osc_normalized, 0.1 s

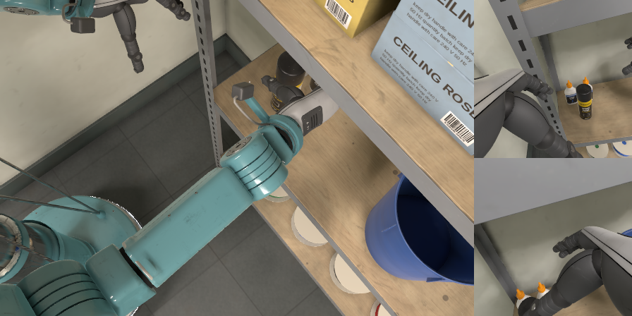R 633 -196 382, 44 69 -57, 86 -51 5, 96, tips 15 -12 123, 21 106 124, 4 106 125. L 488 -7 401, 14 -43 -89, -96 -29 -1, 96, tips 15 12 123, 21 -106 124, 4 -106 125. Camera 331 -404 1018, 20 25 -95, 78 -62 0

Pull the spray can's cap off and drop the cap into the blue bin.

[0.085, 0.068, 0.028, 0.088, -0.025, -0.045, -1.00, 0.000, 0.000, 0.000, 0.000, 0.000, 0.000, 0.000, 0.000, 0.000, 0.004, -0.057, 0.045, -0.065, -0.004, 0.060, -1.00, 0.000, 0.000, 0.000, 0.000, 0.000, 0.000, 0.000, 0.000, 0.000]
